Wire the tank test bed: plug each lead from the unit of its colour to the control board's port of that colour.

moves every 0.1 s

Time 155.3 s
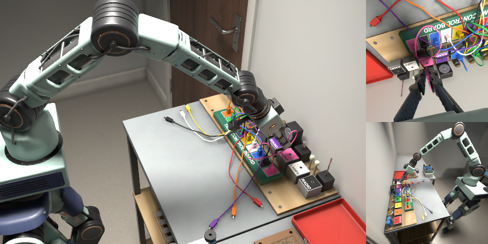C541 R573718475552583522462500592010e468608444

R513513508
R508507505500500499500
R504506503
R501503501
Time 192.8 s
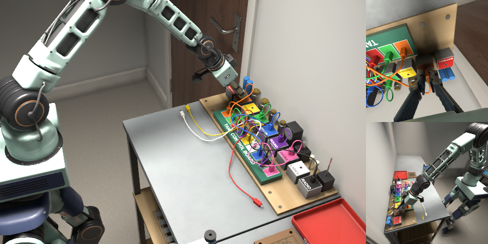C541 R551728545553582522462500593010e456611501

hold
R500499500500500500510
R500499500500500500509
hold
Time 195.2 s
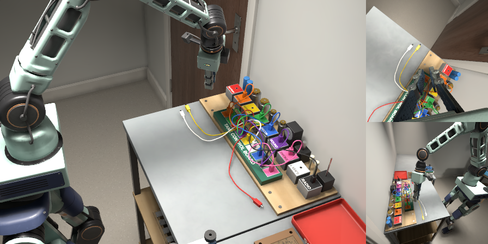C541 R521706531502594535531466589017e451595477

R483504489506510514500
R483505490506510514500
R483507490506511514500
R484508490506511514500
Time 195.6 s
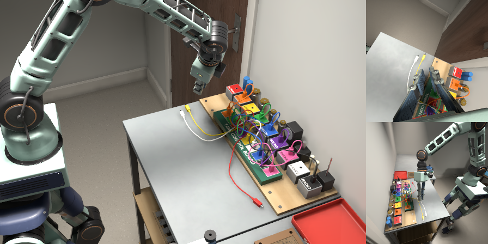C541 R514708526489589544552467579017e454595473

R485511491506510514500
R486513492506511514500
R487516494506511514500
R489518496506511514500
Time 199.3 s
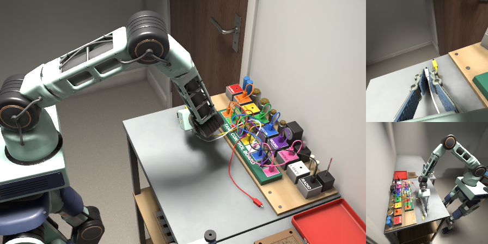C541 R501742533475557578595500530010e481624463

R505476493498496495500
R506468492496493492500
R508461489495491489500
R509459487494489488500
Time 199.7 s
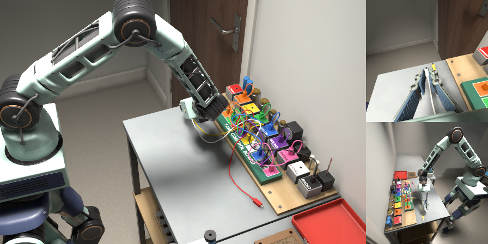C541 R504729529476564573592490539010e472612464

R512463482494489488500
R515469477494489487500
R517474472494489487500
R518480469493489487500
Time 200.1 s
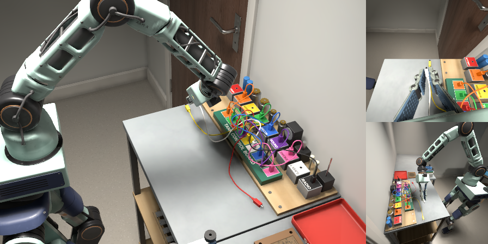C541 R510714520479575562581478555010e463601464

R519485467494489487500
R519488466494489487500
R520490466493489487500
R520492466493489486500
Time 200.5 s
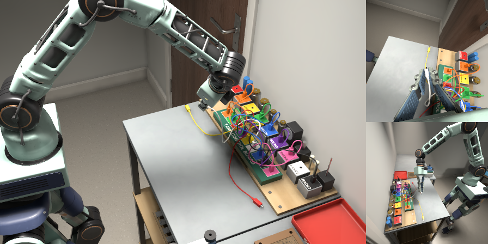C541 R519708505485585551565469570010e459598462

R519494466494489487500
R519496465494489487500
R519497465493489486500
R518498465493490486500
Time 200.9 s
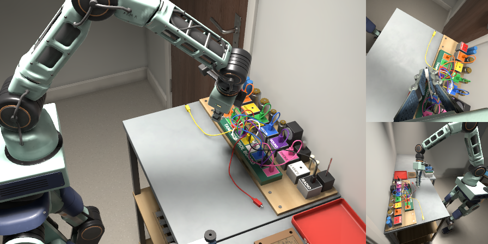C541 R528706489495591541545465582010e456596459

R517498466494490487500
R518499466494489487500
R520499466493489486500
R521500466493490486500
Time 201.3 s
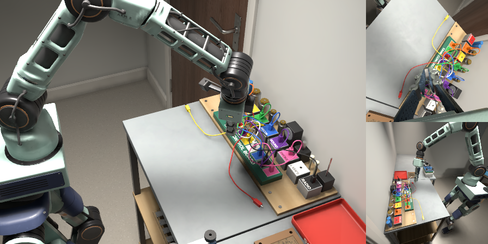C541 R536705474508594533523466591010e455595455

R521500468493490487500
R522501468493490487500
R524502470493489486500
R527503473494489486500
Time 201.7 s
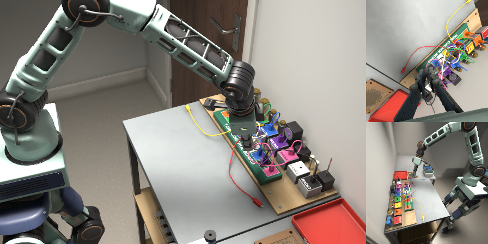C541 R546706460523594526501473596010e455595451

R531505479494490486500
R534507486494490486500
R535510498493490486500
R536511508494490486500
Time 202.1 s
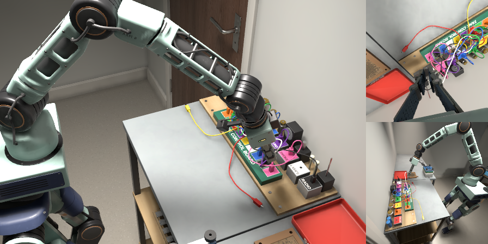C541 R560709454537590523481483597010e460600446

R535515513494489486500
R533517513494490487500
R531520513495492489500
R528520513497494492500
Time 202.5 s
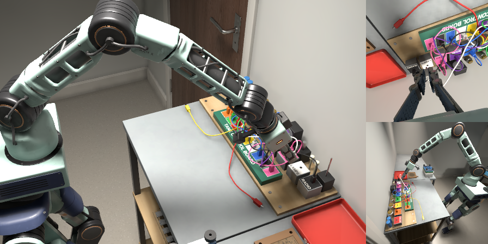C541 R575716460550584522464497593010e468608444

R521517510499497495500
R514511507
R509507505
R506505503
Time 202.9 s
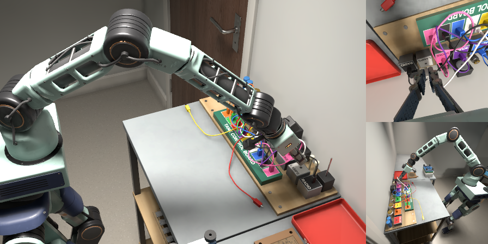C541 R582722463553582522462500592010e473615445

hold
hold
hold
hold
R500505500
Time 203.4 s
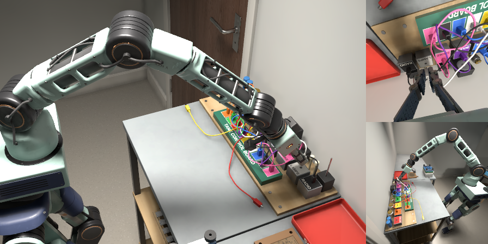C541 R583722463553582522462500592010e474615445

R499509500
R500509500
R500506500
R500505500
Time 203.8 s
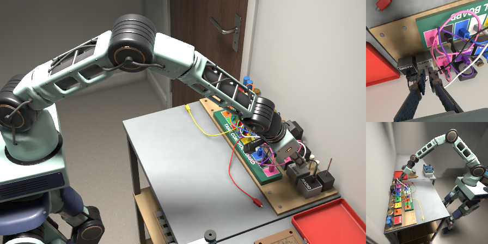C541 R583726463553582522462500592010e475617444

R499506500499500501500
R499507500
R499510500
R498515499500500502500
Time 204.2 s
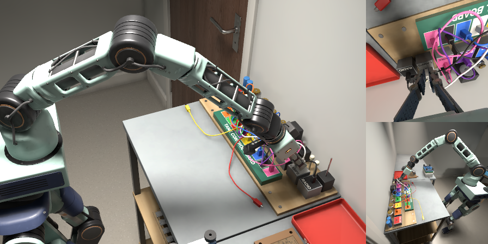C541 R583727464553582522462500592010e476618444

R498516499
R498515499
hold
R498509499
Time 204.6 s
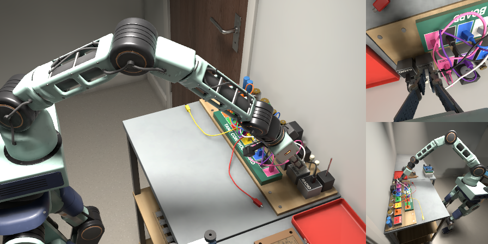C541 R583728464554582522462500592010e476619444

R499504499500500502500
R499502499500500501500
R499500499
R499499499
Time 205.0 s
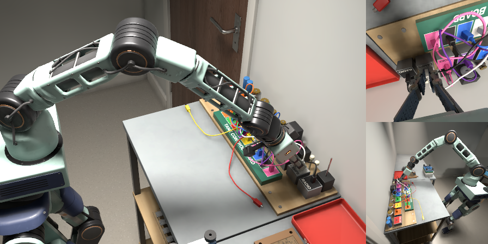C541 R583728464553582522462500592010e476619444

hold
hold
R499499499500500500510
R499499499500500500509
hold
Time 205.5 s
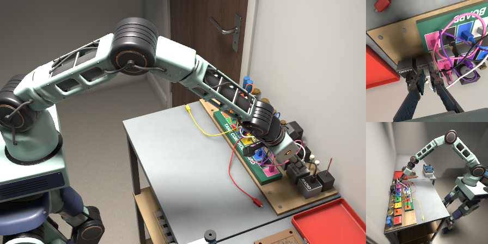C541 R583728463553582522462500592020e476618443

hold
R498498500500500500497
R495492498
R489483496501501502500
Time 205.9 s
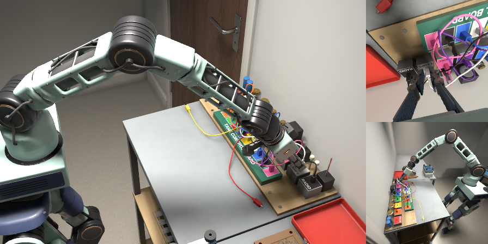C541 R582727463553582522462500592017e475617443

R484474494502503504500
R479469495503506507500e482474515
R476470500505508511500
R474474507506510514500
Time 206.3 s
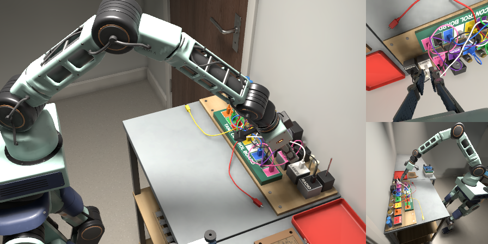C541 R573714461547586522470492595017e467606448

R473480514506511515500
R472486521506511515500
R471491525506512515500
R472494527506511515500
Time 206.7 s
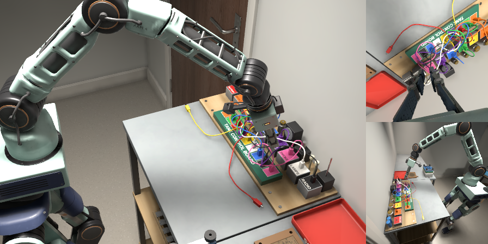C541 R561707469531592524490479597017e462601456

R473496529507511515500
R475498529507511515500
R476499528506511515500
R476500529506511514500
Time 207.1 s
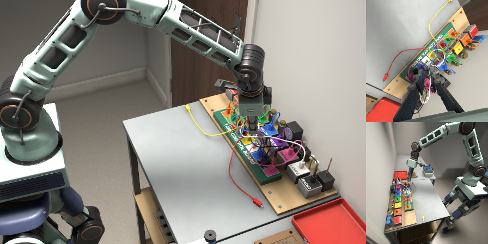C541 R549706482515595529513469594017e461600462

R476500529507510514500
R476501530507511515500
R477502529507511515500
R477502529507510514500
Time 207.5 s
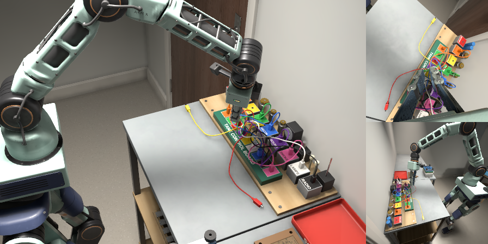C541 R539706494500593537535466587017e461600465

R476502528507511514500
R477503528506511514500
R477504529506511515500
R477505529507511514500
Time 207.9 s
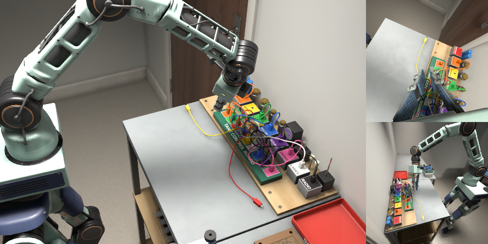C541 R528708507488588546556468576017e462601467

R477506528507511514500
R477507527507511514500
R479509528507511514500
R480513527506511514500
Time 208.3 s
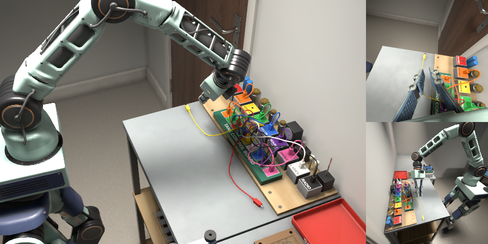C541 R518711519479579557574475562017e464603468

R480517525506511514500
R483522522507511514500
R488527517507511514500
R493533513507511514500
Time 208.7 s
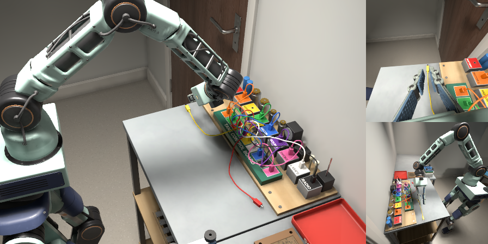C541 R511721529473568568588488546017e470610469

R497535508506510513500
R499532504505509510500
R500524503503506506500
R499516503502503503500
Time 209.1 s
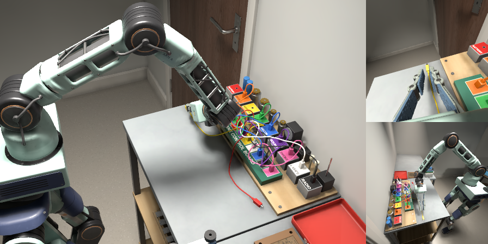C541 R510734532472558576594499535017e479622466

R499510501
R500505500
hold
hold
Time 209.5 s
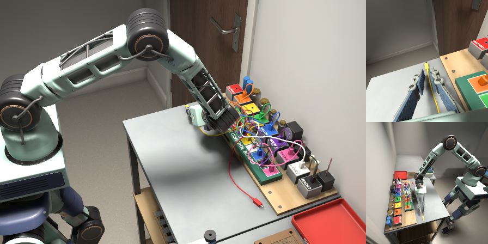C541 R510737532473557577594500534016e480625466

hold
R496502511
R493505522500501500500
R492509523
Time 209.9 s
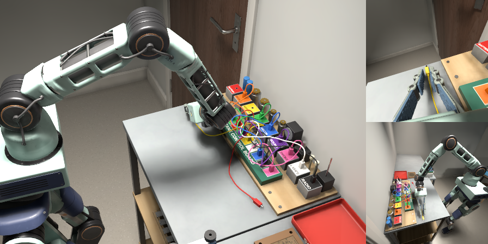C541 R508738538473557577594500533017e480625468

R495510515
R497509508
R499507504
R499505503
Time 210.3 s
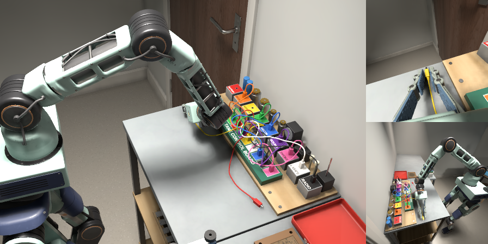C541 R506742541473557577594500533017e481628470

R500503502
hold
R500501500500500500492
R500501500500500500492
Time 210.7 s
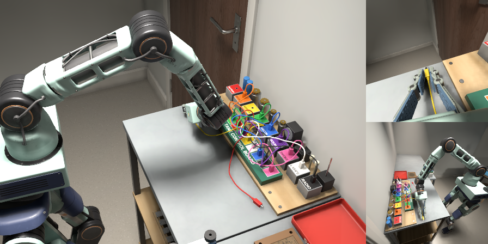C541 R506743542473557578594500533012e482629470

R500501500499500500485
hold
hold
hold
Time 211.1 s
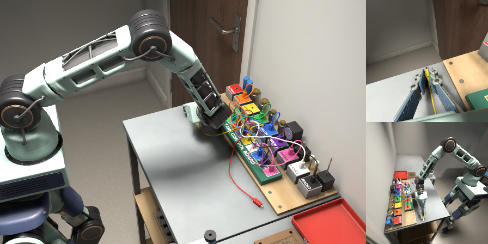C541 R506743542473558577594500533010e482628471

hold
hold
R501494499e497494504
R501486498499499498500
R501476499497495494500
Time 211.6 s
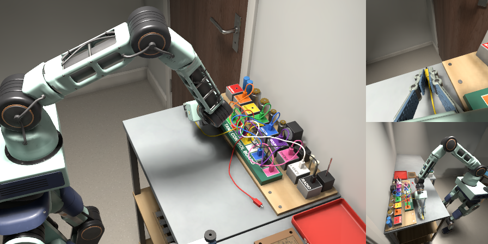C541 R507740541473558577594499533010e480626471

R502469499495491490500
R503466499494489487500
R502467499494489487500
R502468498494489487500
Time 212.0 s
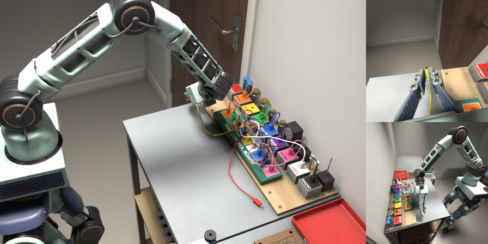C541 R508726541475569568587486547010e471612475

R503468497493488486500
R504468495493488486500
R505469492493488486500
R507474488494489487500
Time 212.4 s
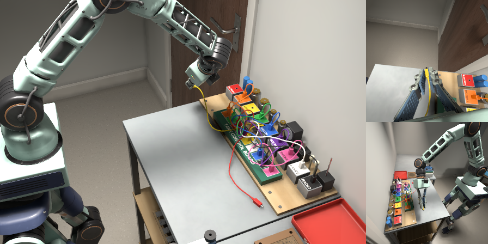C541 R509712539480580556573474563010e459601477

R509478483494489486500
R510483480494489486500
R510487479493489487500
R511492477493488486500
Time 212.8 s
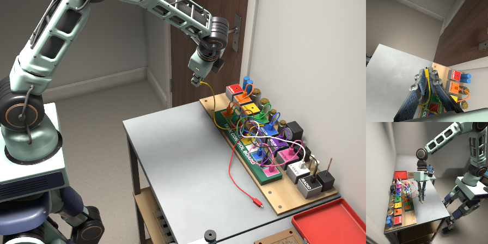C541 R513704530489588546555467577010e451594476

R512496476493488486500
R514499478494489486500
R517500480494489486500
R520501484493490486500
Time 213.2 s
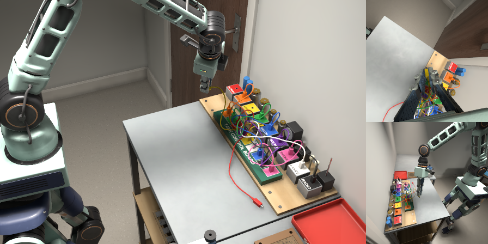C541 R520703521501593536533465588010e447591474

R523502489493489486500
R525503494493489486500
R526504498494489486500
R525505503494489486500
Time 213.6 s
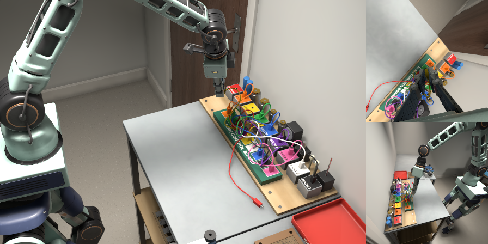C541 R531704517516595528510470595010e448592475

R524505507493489486500
R525505510493489485500
R524506510494489485500
R523507510494490486500
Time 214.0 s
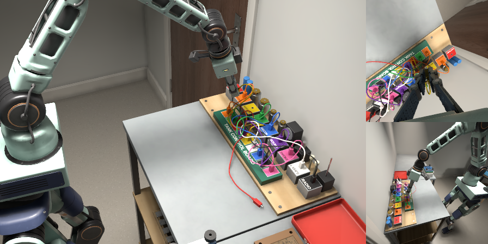C541 R541706521532592523488480597010e450594480

R523508510494489486500
R523511510494489486500
R522514509494490486500
R519521509495491488500
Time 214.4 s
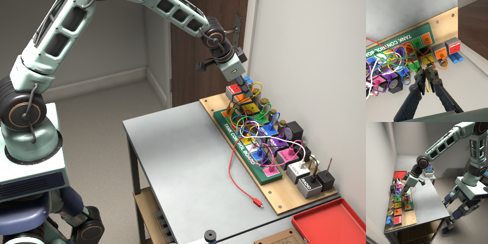C541 R552711526547586521469493595010e454599485

R515526509496493490500
R509523509498496494500
R503516508
R500510506
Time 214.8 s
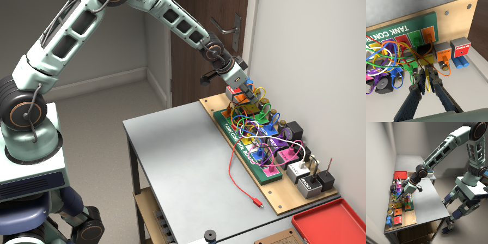C541 R556720530553582522462500592010e458605490

R500506504
R500503502
hold
R499500500
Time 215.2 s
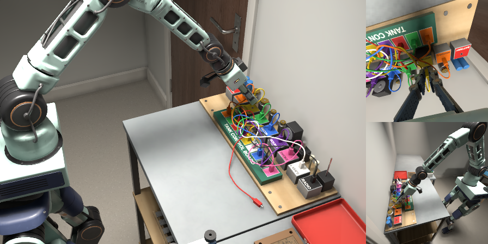C541 R556722531553582522462500593010e459606491

hold
hold
hold
R500505500
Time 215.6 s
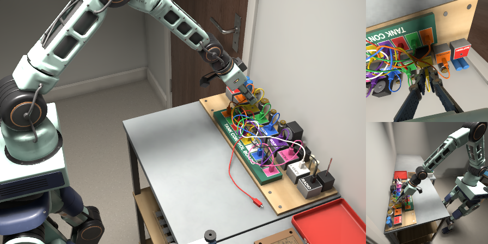C541 R556722531553582522462500593010e459606491

R500509500
R500509500
R500507500
R500506500
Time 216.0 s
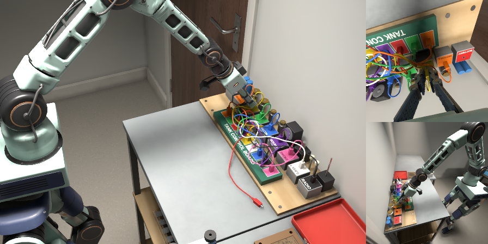C541 R556726531553582522462500593010e460608491

R500506500
R499507500499500501500
R498510500499500502500
R498515499
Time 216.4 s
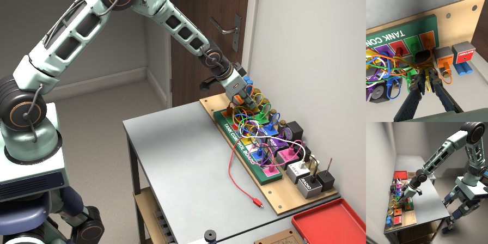C541 R556727531553582522462500593010e461609492

R498518499
R498518499499500503500
R498515499
R499509499499500502500
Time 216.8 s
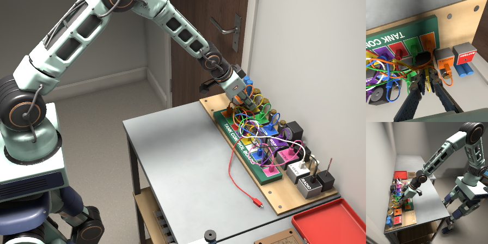C541 R556728531554581522462500593010e462609492

R499504499
R499502500
R500500500500500501500
R500499500500500500500
hold
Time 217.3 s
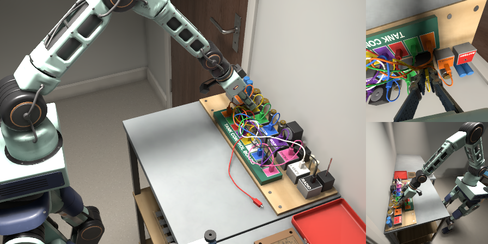C541 R556728531553582522462500593010e461609492

hold
hold
R499499500500500500510
R499499500500500500509
hold
